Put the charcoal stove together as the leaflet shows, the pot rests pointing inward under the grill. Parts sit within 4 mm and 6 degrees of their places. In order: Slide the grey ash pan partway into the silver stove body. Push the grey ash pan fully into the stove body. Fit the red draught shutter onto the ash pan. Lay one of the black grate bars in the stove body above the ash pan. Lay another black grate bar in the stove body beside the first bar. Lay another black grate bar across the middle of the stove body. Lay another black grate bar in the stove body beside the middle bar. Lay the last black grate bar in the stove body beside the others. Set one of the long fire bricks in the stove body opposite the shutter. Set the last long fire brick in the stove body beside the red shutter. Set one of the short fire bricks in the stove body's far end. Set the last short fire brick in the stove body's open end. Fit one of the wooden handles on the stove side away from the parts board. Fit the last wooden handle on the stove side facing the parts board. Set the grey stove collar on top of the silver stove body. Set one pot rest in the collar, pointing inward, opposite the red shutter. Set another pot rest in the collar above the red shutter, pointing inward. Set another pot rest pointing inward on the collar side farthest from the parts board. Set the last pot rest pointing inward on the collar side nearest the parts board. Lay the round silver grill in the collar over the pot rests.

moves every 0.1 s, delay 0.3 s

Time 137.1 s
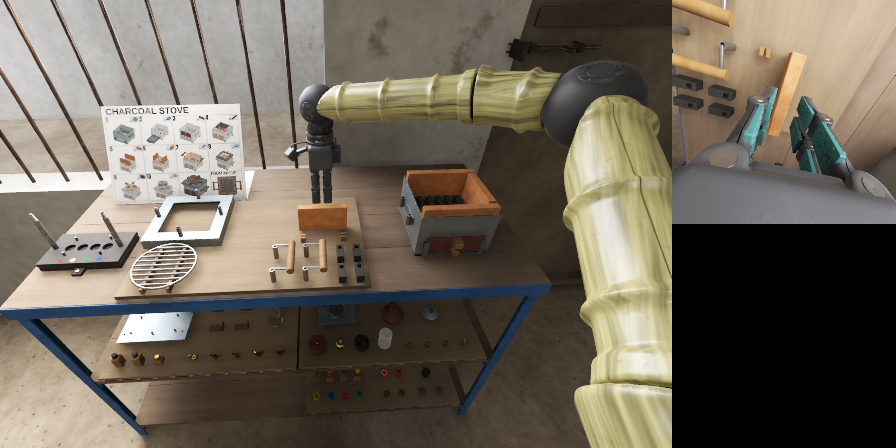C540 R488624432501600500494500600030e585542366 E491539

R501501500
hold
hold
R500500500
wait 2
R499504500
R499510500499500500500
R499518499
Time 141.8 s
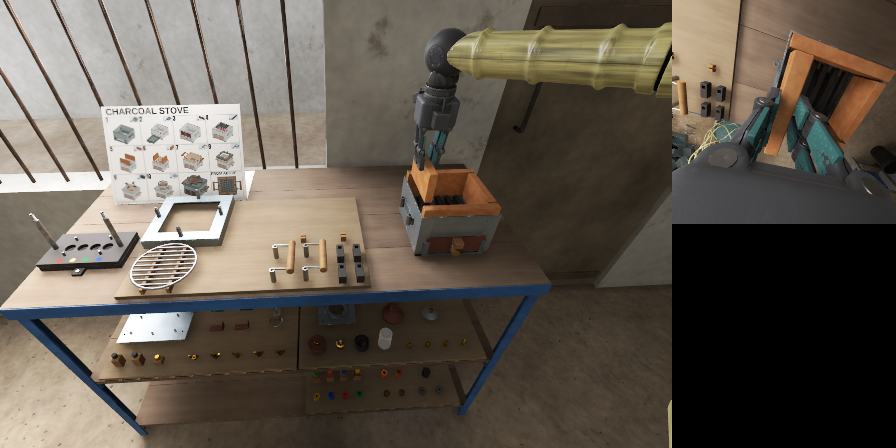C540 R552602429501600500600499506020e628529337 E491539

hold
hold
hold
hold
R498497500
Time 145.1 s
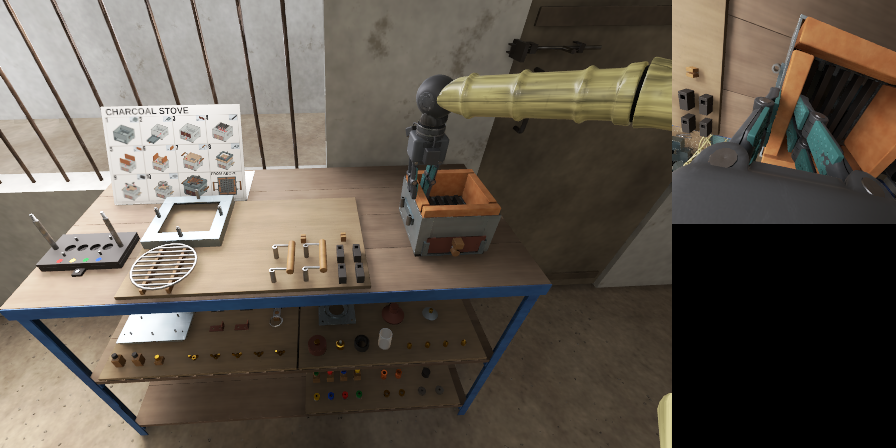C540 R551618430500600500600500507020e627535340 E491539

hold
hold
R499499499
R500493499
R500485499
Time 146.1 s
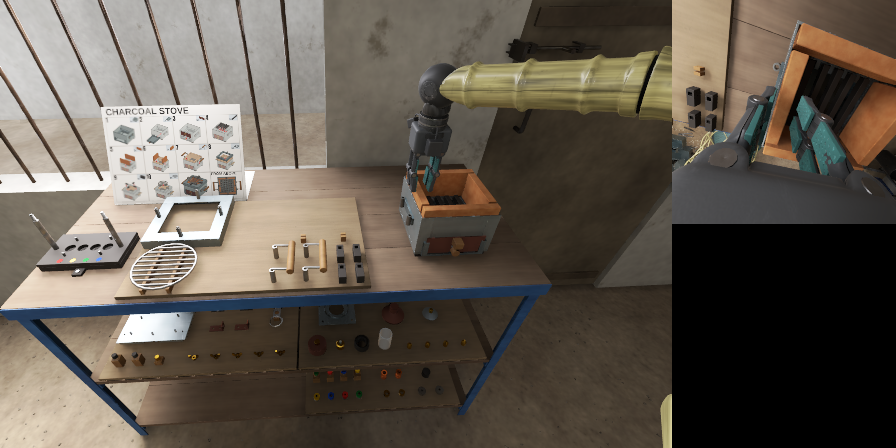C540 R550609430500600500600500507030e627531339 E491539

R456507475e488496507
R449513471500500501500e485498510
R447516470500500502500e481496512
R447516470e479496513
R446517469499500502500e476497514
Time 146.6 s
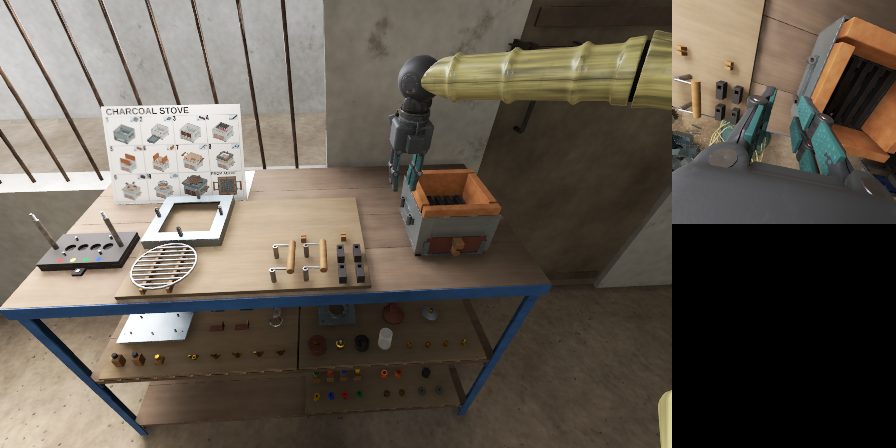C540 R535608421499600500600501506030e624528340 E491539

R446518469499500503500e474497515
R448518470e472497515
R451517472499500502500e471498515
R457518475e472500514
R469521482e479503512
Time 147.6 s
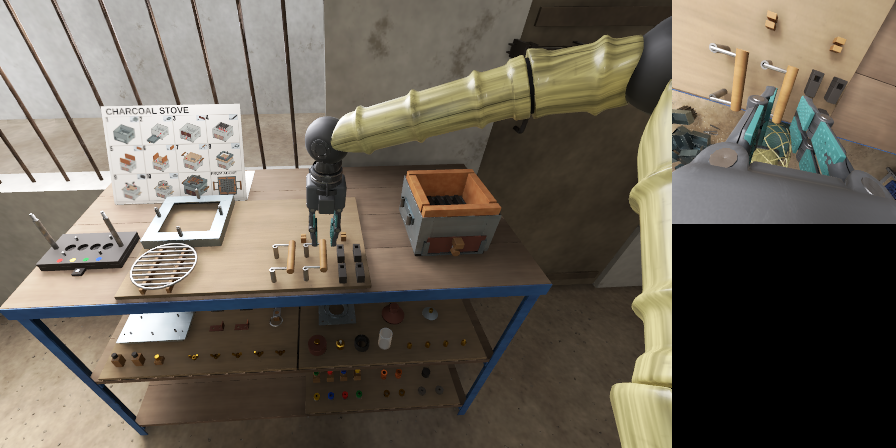C540 R490629395495600499600505506030e597527355 E491539

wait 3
R500500500
hold
hold
R500500500
hold
hold
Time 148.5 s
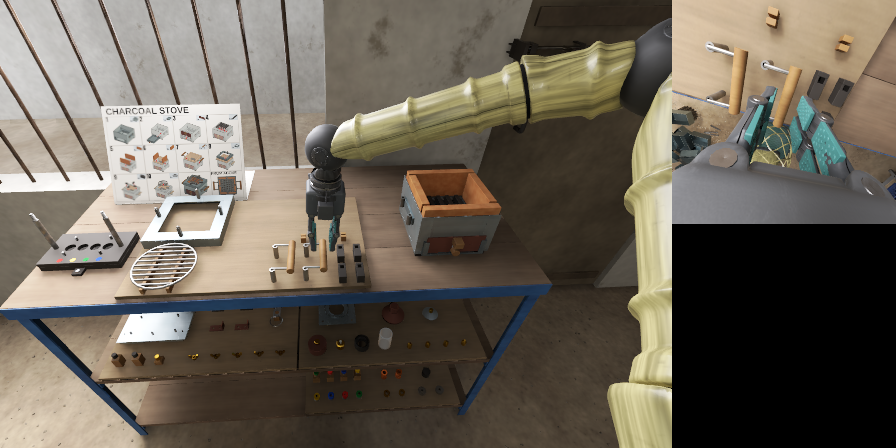C540 R490631395494600499600506506030e597527355 E491539

R500507500
R500515500
R499523500e496511507
R499525500e495513508
R500522499e496510506
R500514499e496507504
R500506499
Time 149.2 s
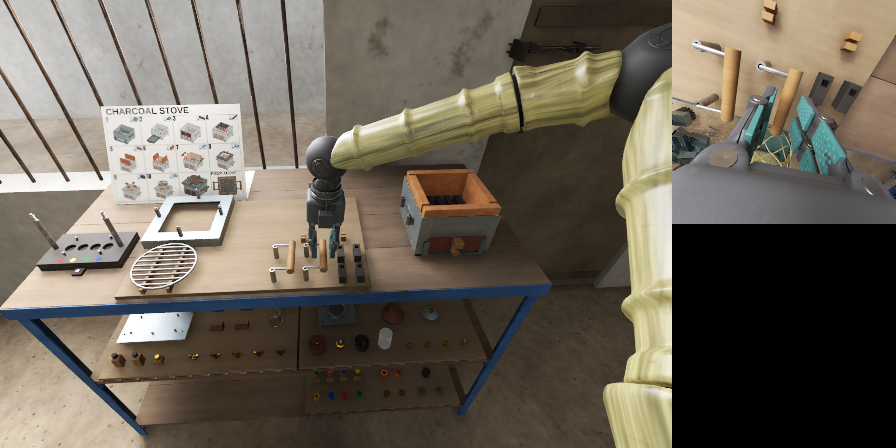C540 R490640395495600498600505506030e595532358 E491539

R500502500
hold
R500500500500500499500
hold
hold
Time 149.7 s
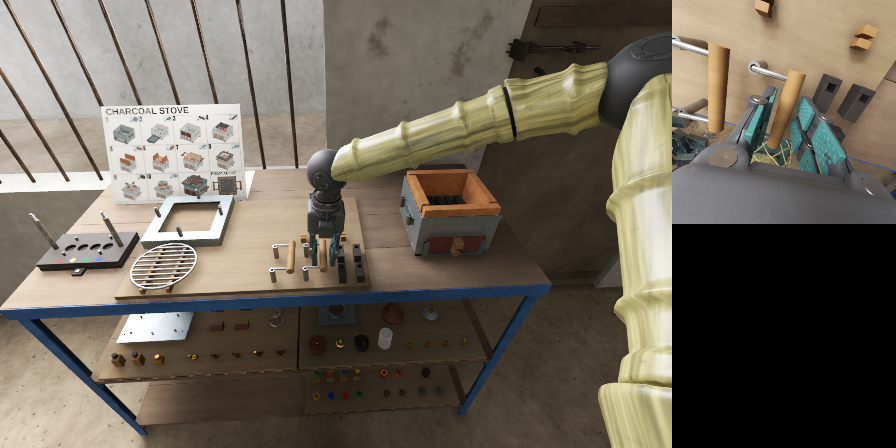C540 R490643395495600499600506506030e595533359 E491539

R499499500500500500470
hold
hold
R500500499
hold
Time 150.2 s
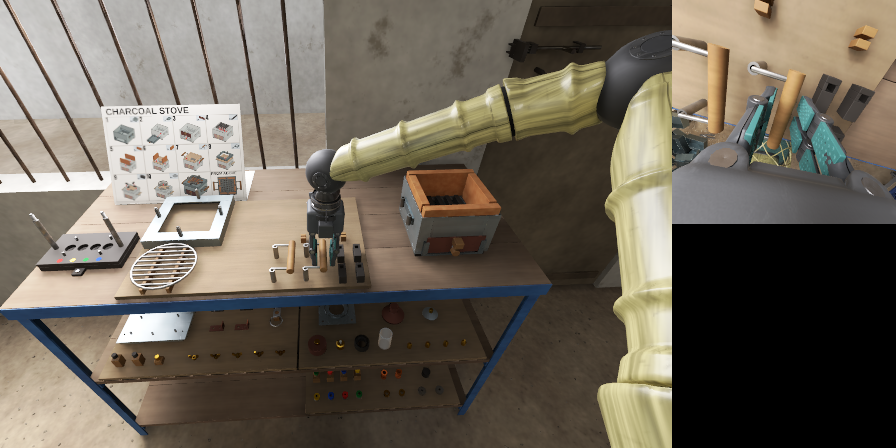C540 R490643395495600499600505506030e594533359 E491539

hold
hold
hold
hold
hold
R500492500
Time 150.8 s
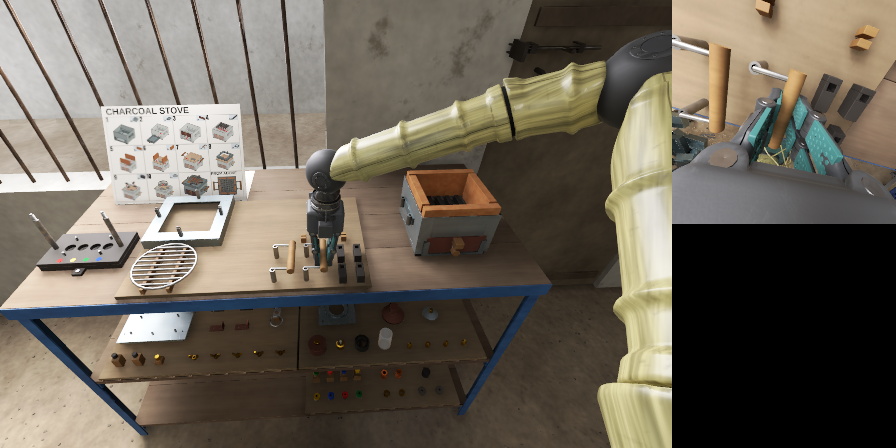C540 R490643395495600499600505506016e594533359 E491539

R501483500
R501473500e507490493
R502467500e509489491
R507466502e512487489
R514468504e516488487
R525471508e524492485
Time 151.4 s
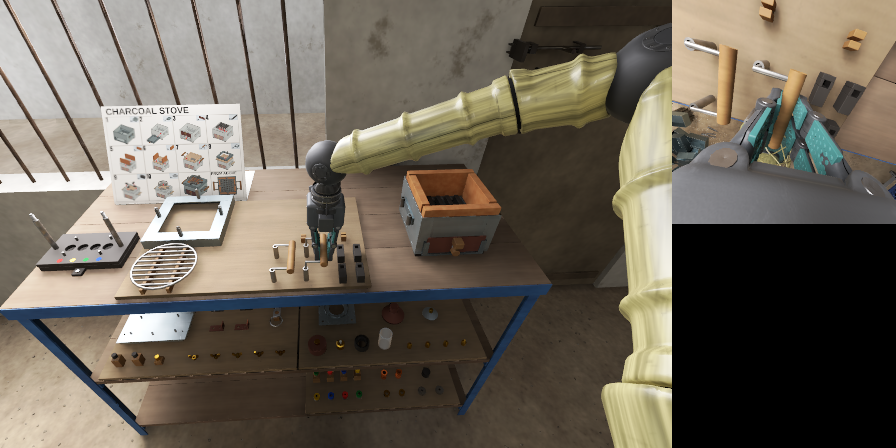C540 R490635395495600499600505506016e597529356 E491539

R537475512e531497483
R548476515500500499500e537499479
R556475517e540500476
R559473518e540501474
R559474519501500498500e536502475
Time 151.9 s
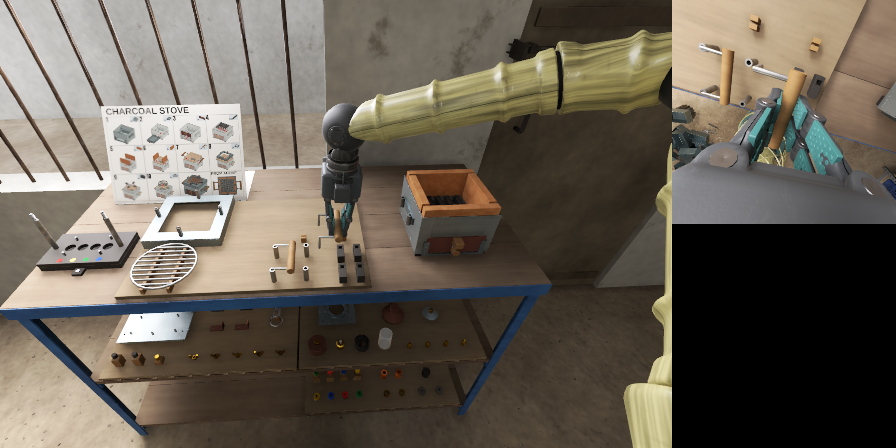C540 R503620399495600499600505506016e611525347 E491539

R560476519e534505476
R561479519e532506476
R563483520500500498500e529508478
R564488520e526510480
R563493521e524511482
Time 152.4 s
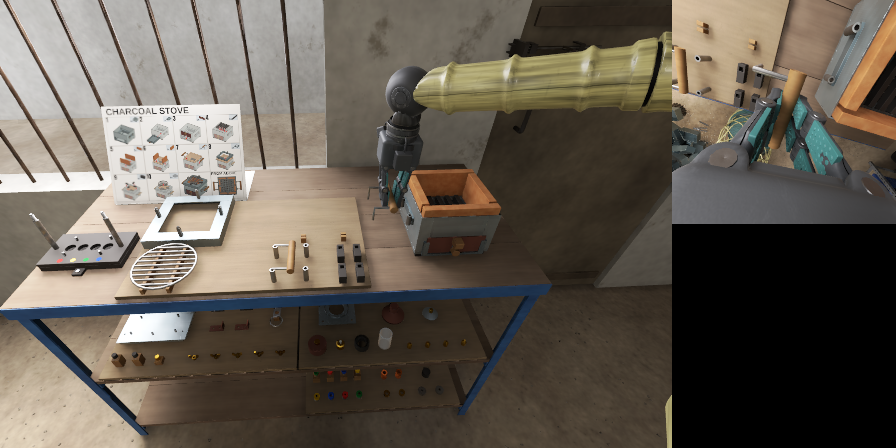C540 R532608408496600499600504506016e628527336 E491539

R564497521501500498500e522513484
R565499521e520513485
R565500521501500498500e517512486
R564499520e514511489
R563499520500500498500e511511492
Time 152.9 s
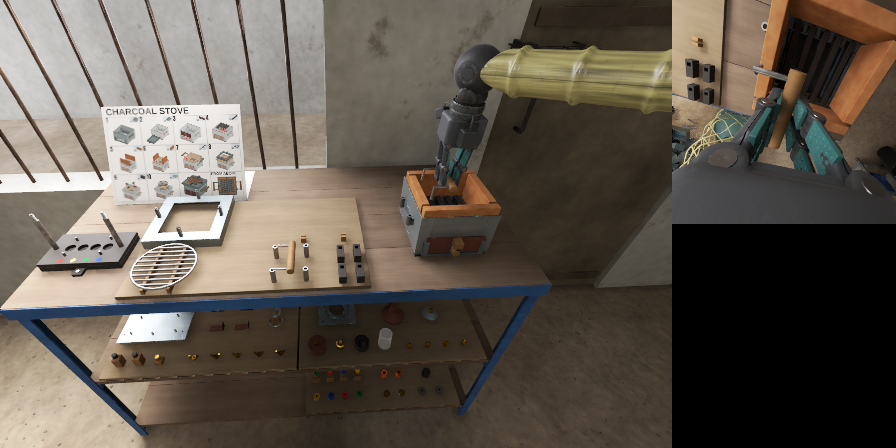C540 R569602419498600500600502507016e644535323 E491539

R561501520e509510494
R557505519501500498500e506509497
R545517515e505511499
R530529510501500498500e504513501
R510534506e501511504
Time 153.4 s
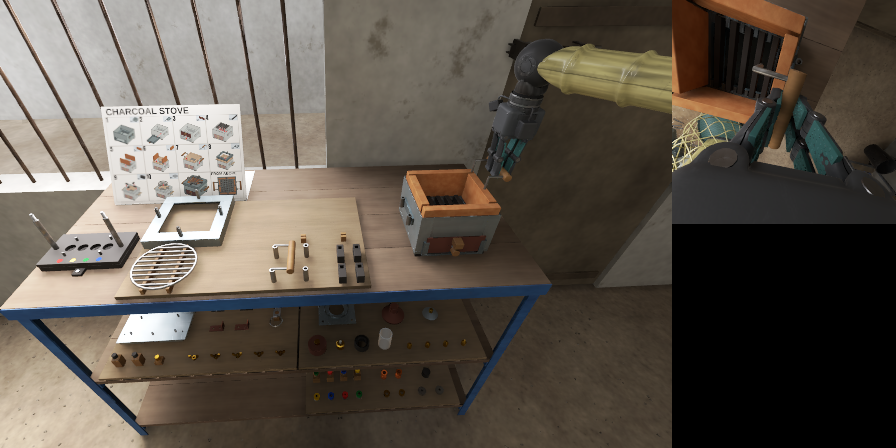C540 R603602430498600499600502507016e650540319 E491539

R494531502e499508505
R489522500e498505505
R491512499e499503503
R495505499
hold
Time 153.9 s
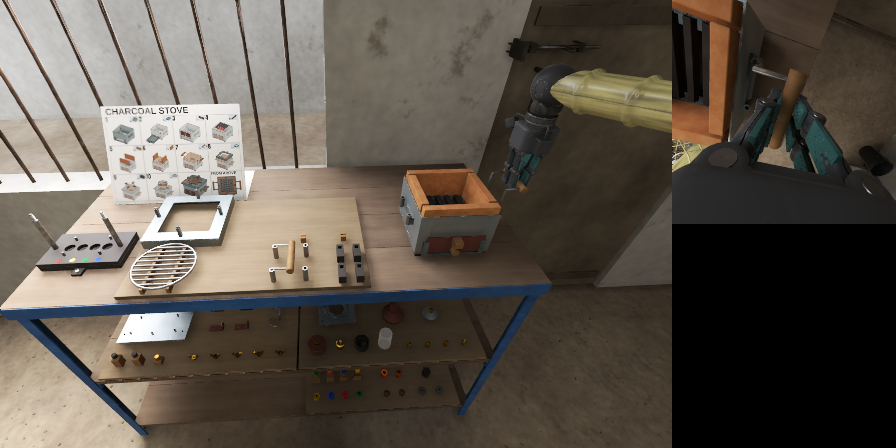C540 R612617433500600500600500507016e651545321 E491539

R499499500
hold
hold
hold
hold
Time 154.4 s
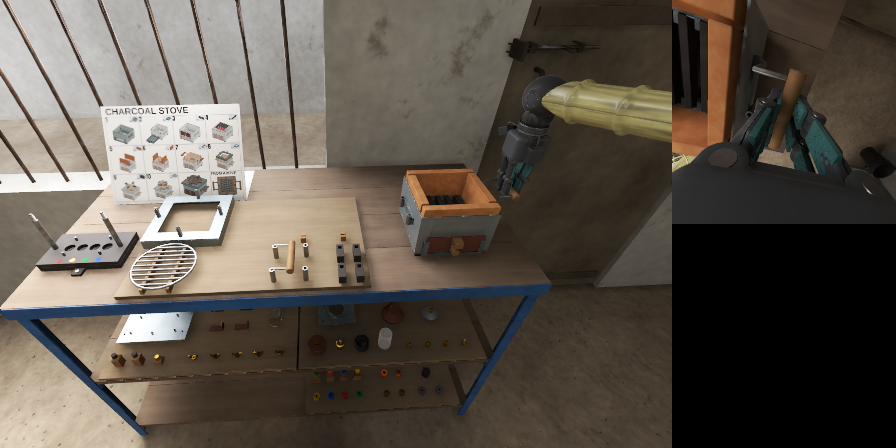C540 R610619434500600500600500507016e651546321 E491539

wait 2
R498499499
R497501499
R496503498499500499500
R496505498
R497505499499501499500
R499505499
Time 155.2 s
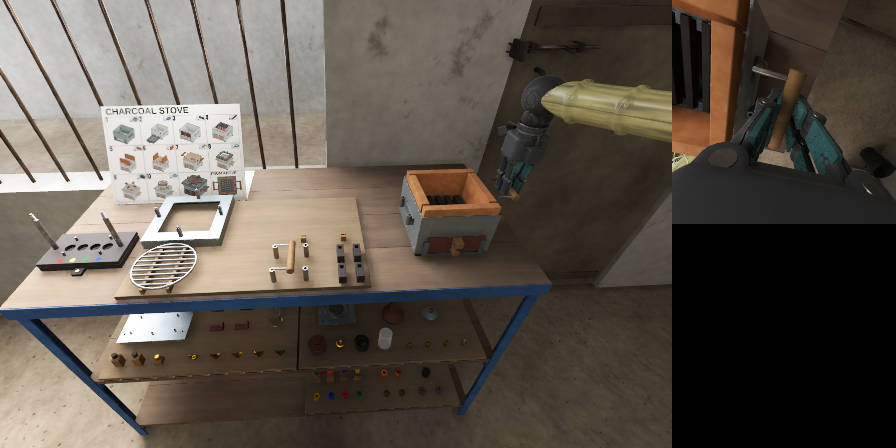C540 R610620433500600500600500507016e651546321 E491539

R499504499
R499505499
R499505499
R500505500
R500505500
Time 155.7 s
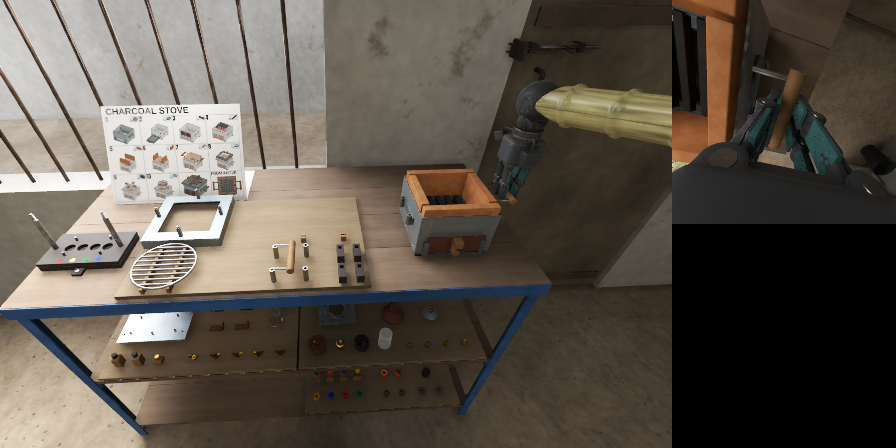C540 R609623433502600499600499506016e650546322 E491539

R499505499
R499505499
R499505500
R499505500
R499505499
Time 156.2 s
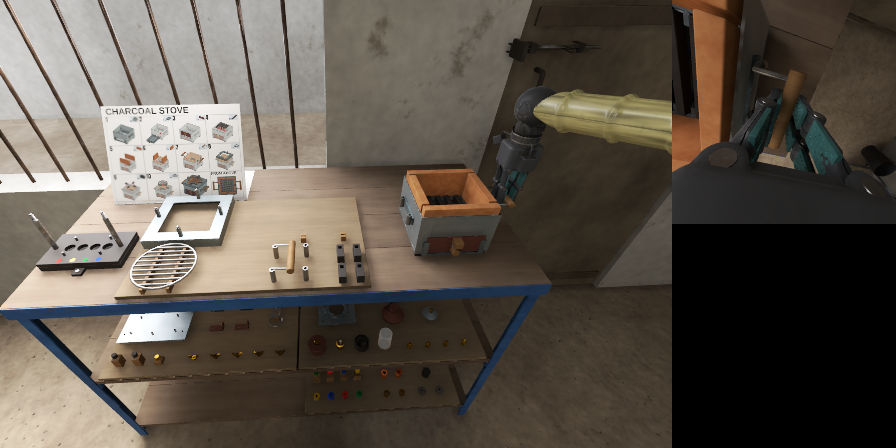C540 R609626433502600499600498506016e650547323 E491539

R499504499
R499504500
R499505500
R499504500
hold
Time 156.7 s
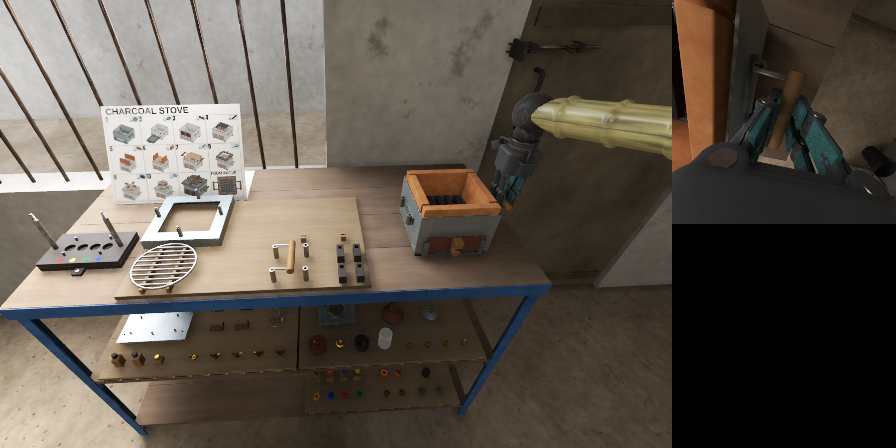C540 R609629433502600499600498506016e650547323 E491539

hold
R499500499501500500514
hold
hold
R500499500
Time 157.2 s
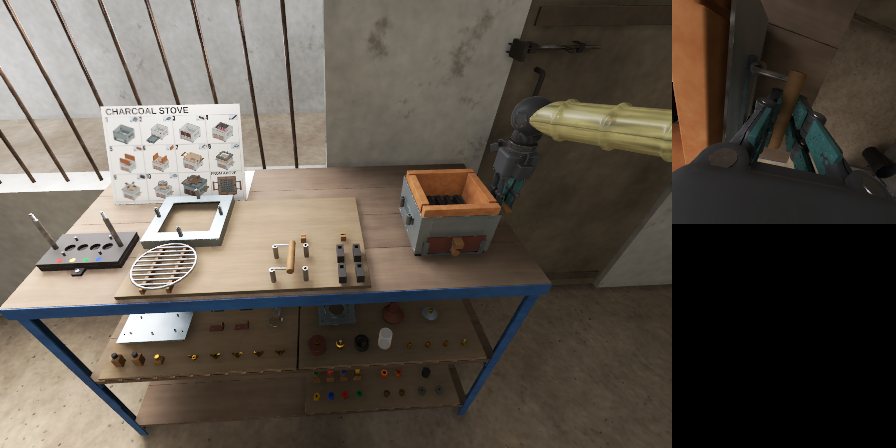C540 R609631433502600499600499506016e650548323 E491539

R500498500
R500492499e501501500
R500484499e502500498
R501475500
R501468499
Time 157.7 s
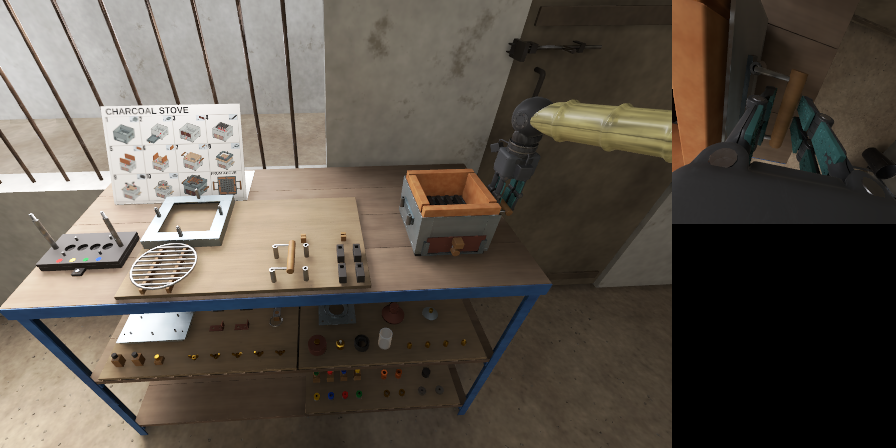C540 R609630433501600499600499506030e650548323 E491539

R495464498
R487465495
R469470491e494487502
R452477486499500500500e492488504
R441487483e489488507
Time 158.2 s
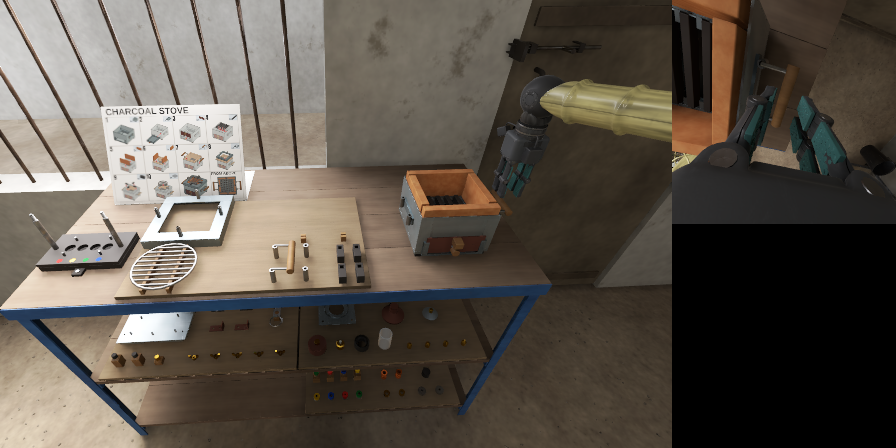C540 R608616432501600500600499506030e650543321 E491539

R437495482500500501500e487488510
R435499482500500502500e485489512
R435500481e483488514
R435501481499500502500e480488516
R434501481e478488517
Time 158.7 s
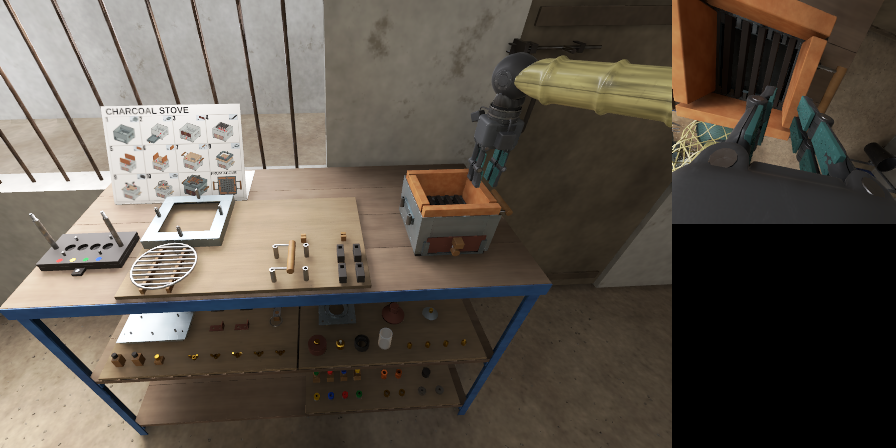C540 R581607425501600500600499506030e644536325 E491539

R435502481500499502500e475488518
R435504482e473488519
R435507482500500502500e470490521
R435510482e468491522
R436512481499500502500e465492523
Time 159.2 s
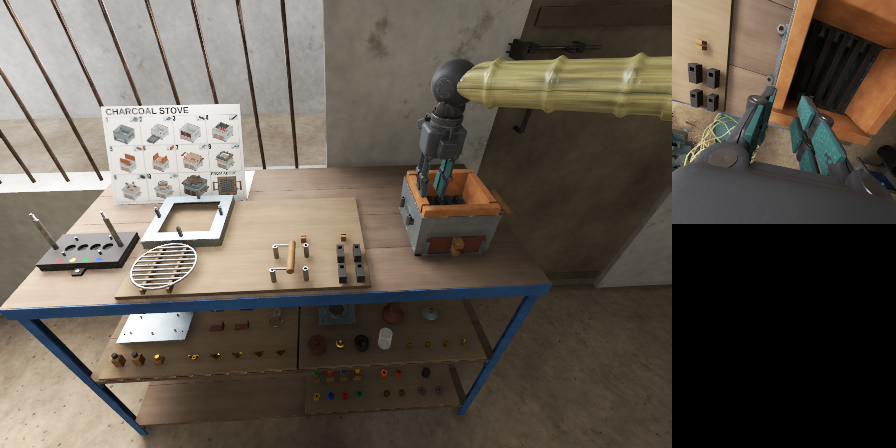C540 R550608416499600500600501506030e635530332 E491539

R437513482e463493523
R436515482500500502500e461495523
R436515482500500502500e458496523
R436515482500500502500e456497522
R437515482500500502500e454499521
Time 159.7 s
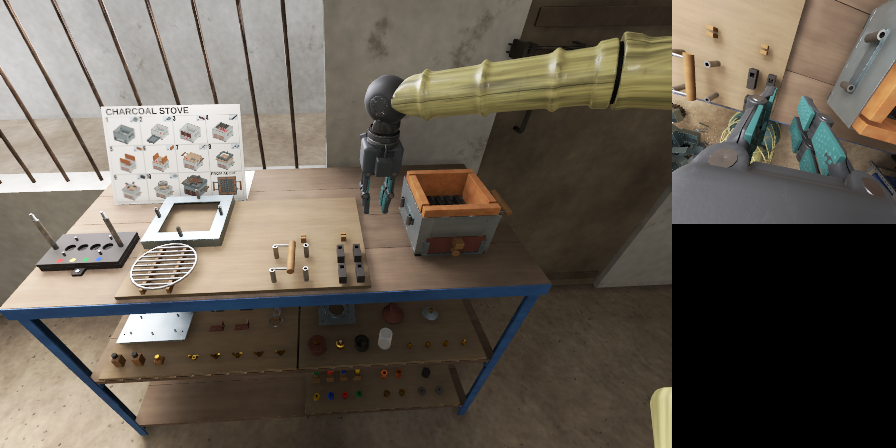C540 R513614405498600499600502506030e612524346 E491539

R440514483e454499519
R445515484e456501517
R458519489e465506515
R473523493
R486521497500500502500
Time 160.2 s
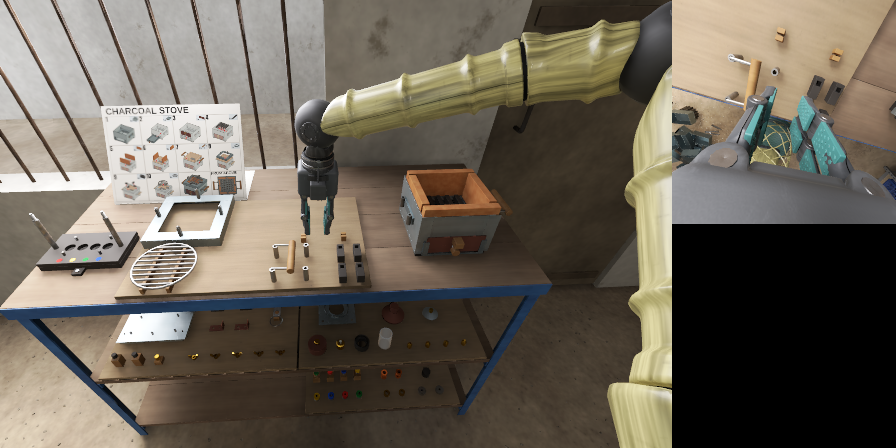C540 R481622396496600499600504506030e587523357 E491539

R495515499
R499507500
R500502500
hold
hold
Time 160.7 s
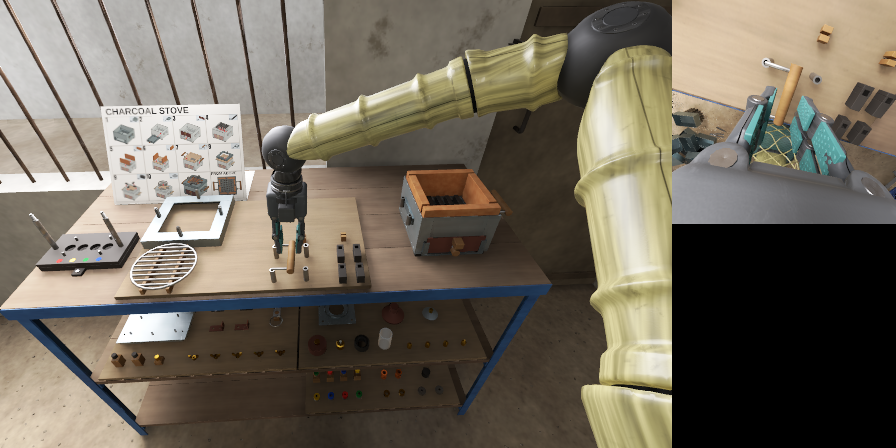C540 R470631393495600499600505506030e579527361 E491539

hold
hold
R501500500
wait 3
R499507501
R499514502
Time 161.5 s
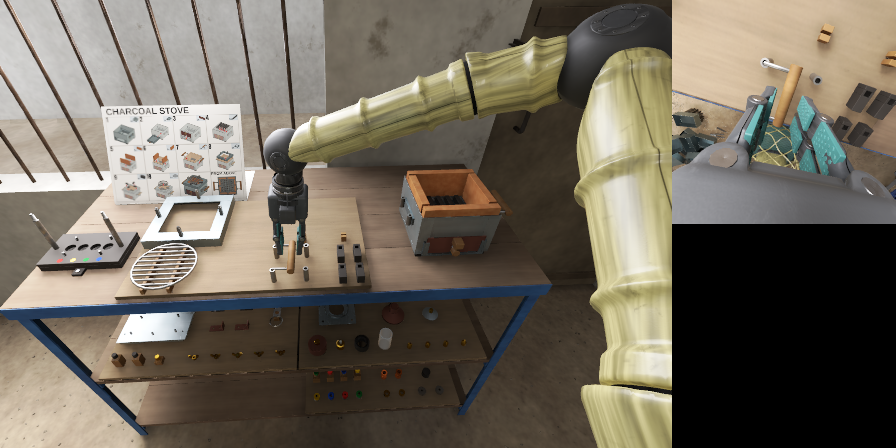C540 R471632393494600499600506506030e580527361 E491539

R499522502499500500500e496513507
R499524501e496515507
R500521500e496511505
R500513500e497506503
Re499503502
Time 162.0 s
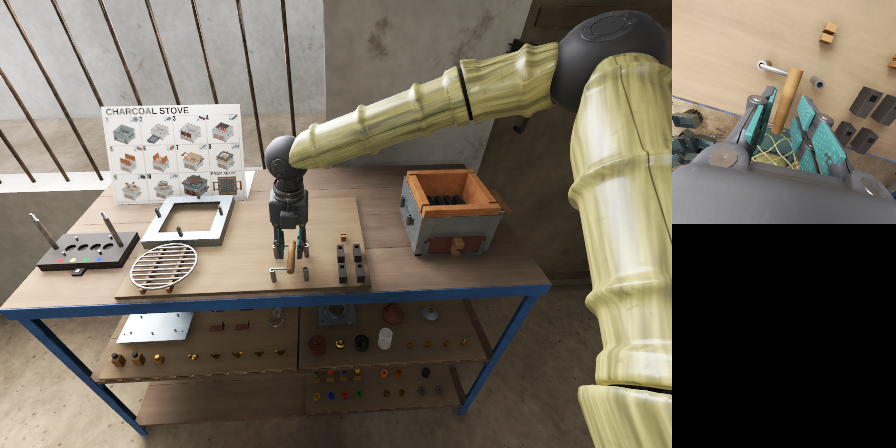C540 R470639394494600498600506506030e578531363 E491539

hold
R500500500
hold
R500500499500500500469
hold
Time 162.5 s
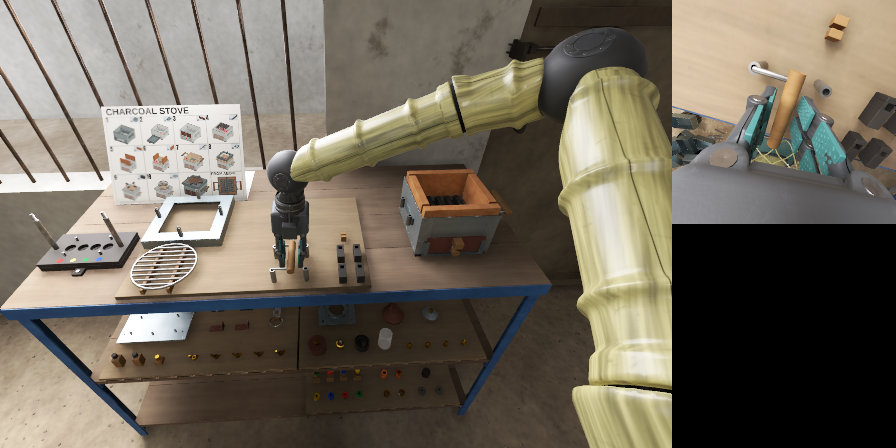C540 R470644394494600498600506506030e577533364 E491539

R500500500
hold
hold
hold
R500492500
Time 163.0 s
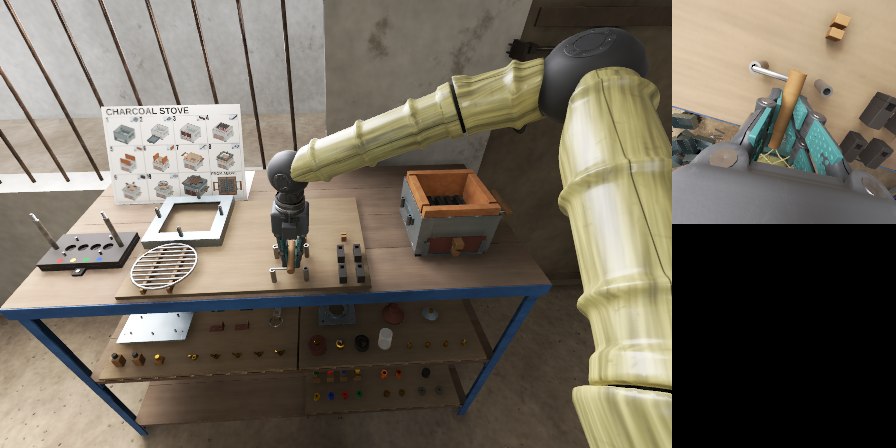C540 R470644394494600498600506506016e578533364 E491539

R500483500
R501472500e505487493
R502466500e508486492
R507465503500499500500e512487491
R512468507500497499500e515490491
R517476511500487499500e518499494
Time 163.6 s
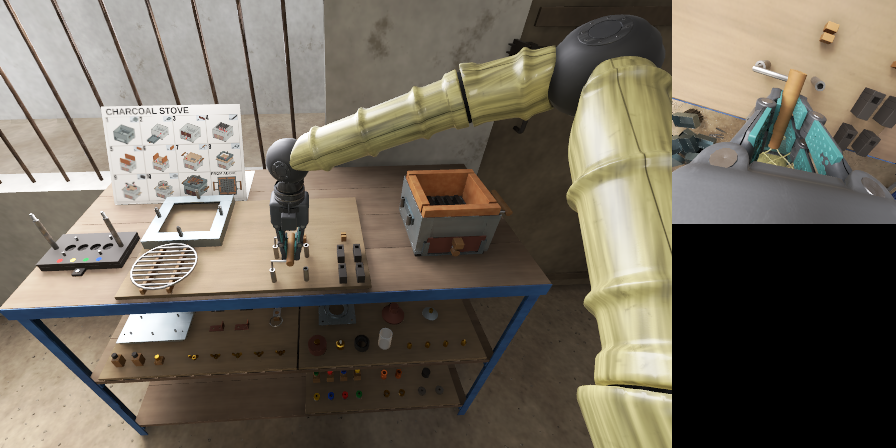C540 R471633394494600499600506506016e580528361 E491539

R520484512500476499500e520506497
R521491512500470499500e519510499
R518494511501469499500e516511500
R516494510501469499500e514509499
R516494510501468499500e513509499
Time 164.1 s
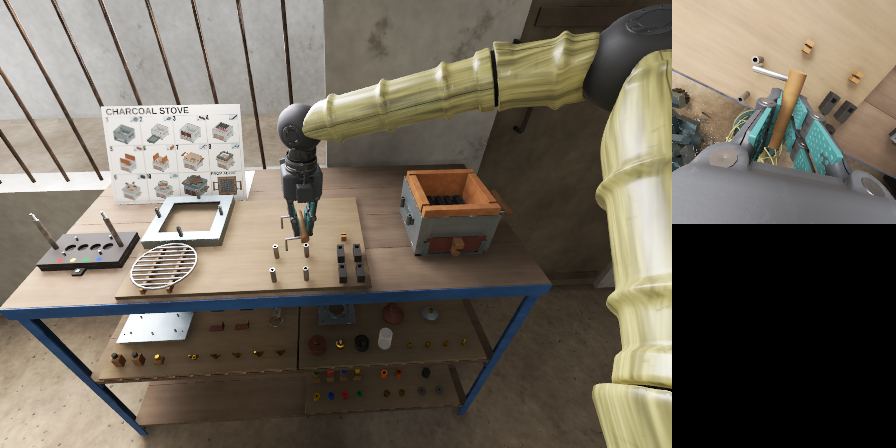C540 R480622399496600497593505536016e589528358 E491539

R517494510501468499500e513510499
R517494510501468499500e512509499
R517494510501468499500e512507498
R517493510501468499500e512507498
R517494510500469500500e512508498
